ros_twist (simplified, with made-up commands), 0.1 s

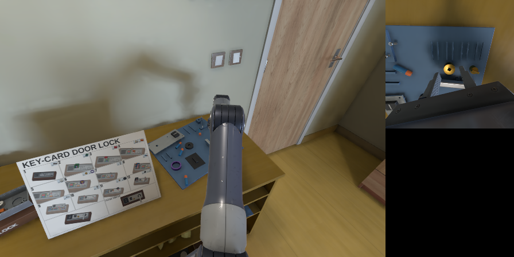R 551 -413 60, -1 1 -100, -92 -39 1, 48. Base. Camera 13 104 734, 64 -42 -64, -55 -83 0

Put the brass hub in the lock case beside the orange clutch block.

twist: {linear: {x: -0.002, y: 0.000, z: -0.014}, angular: {x: 0.00, y: 0.00, z: 0.00}}
gripper: {position: 0.048}
cmd_vel: {linear: {x: 0.000, y: 0.000}, angular: {z: 0.00}}
